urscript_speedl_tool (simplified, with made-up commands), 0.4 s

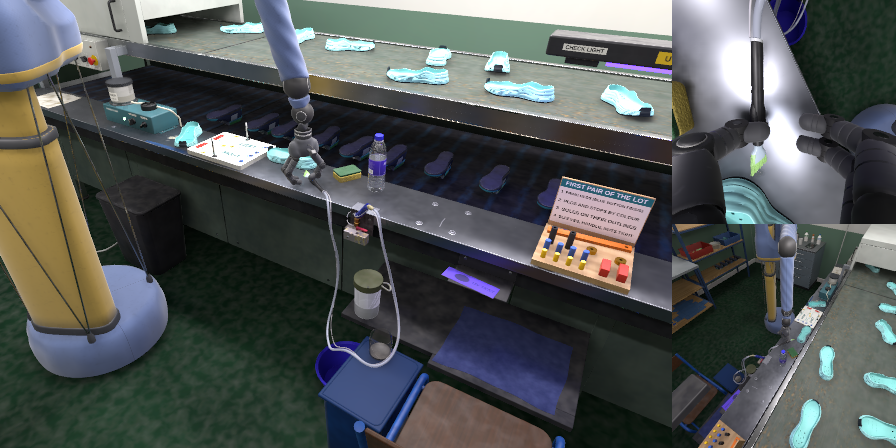R -111 795 1496, 0 100 0, -89 0 -45, 32, tips 0 -28 159, 15 26 160, -15 26 160. Base. Camera 1562, 0 55 83, 100 -1 0

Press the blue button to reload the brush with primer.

speedl(in_tool([0.000, 0.000, -0.023, 0.00, 0.00, 0.00]), a=5)
rq_move(200)
set_thumb([0.000, 0.000, 0.000])
set_index([0.000, 0.000, 0.000])
set_middle([0.000, 0.000, 0.000])
set_base([0.000, 0.000, 0.000])
